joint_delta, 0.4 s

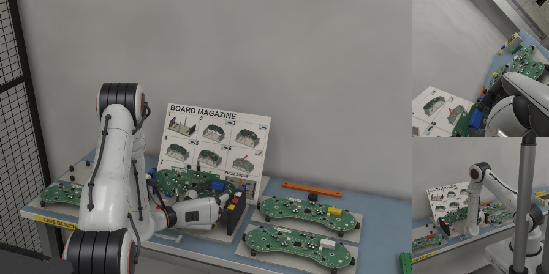R joints -19 52 121 88 -99 110, 684 -13 91, 99 -2 -11, -2 -100 2, 26, tips 23 34 176, 22 100 178, 9 63 92, -15 60 82, -31 58 74. Torso joints 557. Base. Camera -508 -430 920, 83 31 -45, 35 -94 -1

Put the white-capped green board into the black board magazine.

R493457539507501496501t499499500i500500500m500498511r500499510l501498507 B500500500
